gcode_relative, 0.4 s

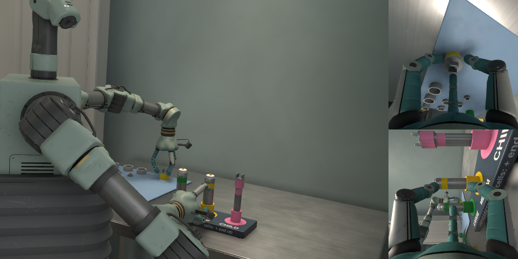R 488 88 99, 70 71 0, -36 35 -87, 62, tips 0 -39 146, 34 19 147, -34 19 147. L 516 619 46, 0 0 -100, 19 -98 0, 49, tips 0 32 146, 28 -16 147, -28 -16 147. Base. Camera 33 -1167 520, 31 94 -16, 95 -30 8

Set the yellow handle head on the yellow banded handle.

T1 G91 G1 X0.0 Y0.0 Z0.0 A0.0 B0.0 C0.0 S61.9
T2 G91 G1 X-0.4 Y0.2 Z-5.7 A0.0 B0.0 C0.0 S35.9
T2 M100 (thumb) 0.0 -6.8 0.1
T2 M100 (index) -6.5 3.2 0.1
T2 M100 (middle) 6.3 4.7 0.1
